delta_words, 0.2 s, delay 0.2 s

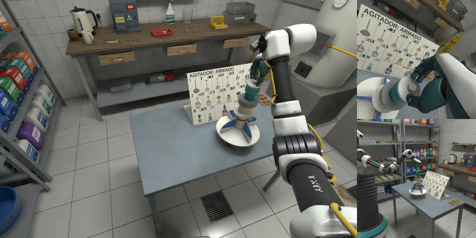R 316 363 606, 0 100 3, 2 -3 100, 30, tips 15 24 124, 24 70 125, 7 69 125, -10 40 62, -22 39 56. Base. Head -18 42. Camera 733, 1 70 72, 100 -1 0

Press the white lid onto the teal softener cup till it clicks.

R up 20 close 1t500500500i500500500m500500500r500500503l500500503 B500500500
